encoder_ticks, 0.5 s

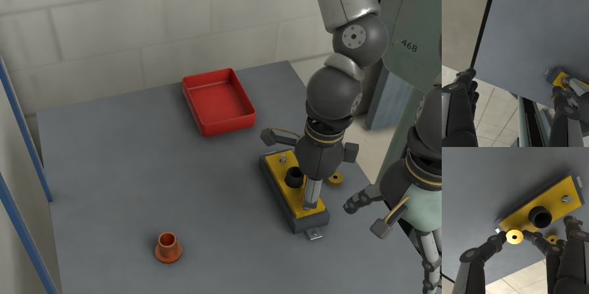R joints 136 1 -126 102 -47 38 -28, 478 20 69, 1 0 -100, -78 -63 0, 22, tips 0 -22 145, 23 85 142, 0 18 146, -23 81 144. L joints 144 27 -129 98 -75 44 -119, 523 200 183, 0 0 -100, 0 -100 0, 126, tips 0 76 145, 23 -74 147, 0 -74 147, -23 -74 147. Torso joints 603. Base. Camera 958 329 785, -44 -50 -74, -76 65 2
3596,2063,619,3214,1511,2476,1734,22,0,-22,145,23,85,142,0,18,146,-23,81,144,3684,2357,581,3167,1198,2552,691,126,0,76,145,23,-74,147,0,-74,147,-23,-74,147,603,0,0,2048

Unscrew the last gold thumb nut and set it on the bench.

3607,2065,681,3242,1475,2480,1863,8,0,-16,143,23,78,145,0,6,142,-23,78,145,3684,2357,581,3167,1198,2552,691,126,0,76,145,23,-74,147,0,-74,147,-23,-74,147,603,0,0,2048
